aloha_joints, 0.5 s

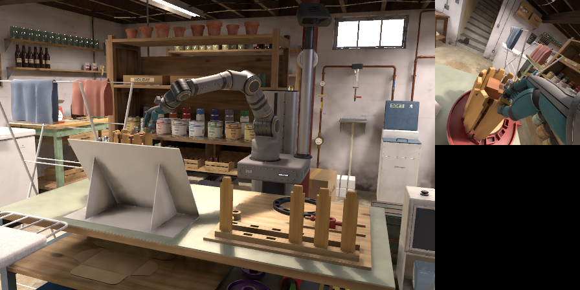R joints 8 36 -33 70 -29 61 102, 479 -376 271, 19 -27 -94, -48 -87 15, 8, tips 12 29 104, 20 49 105, 5 50 105. Torso joints 583. Base. Camera 1741 411 461, -92 -36 -17, -36 93 1
[0.131, 0.635, -0.574, 1.225, -0.514, 1.068, 1.786, 0.09, 0.012, 0.029, 0.104, 0.020, 0.049, 0.105, 0.005, 0.050, 0.105, 0.583, 0.000, 0.000, 0.000]

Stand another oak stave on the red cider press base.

[0.126, 0.643, -0.577, 1.248, -0.518, 1.046, 1.806, 0.00, 0.014, 0.043, 0.099, 0.019, 0.042, 0.102, 0.005, 0.045, 0.103, 0.583, 0.000, 0.000, 0.000]
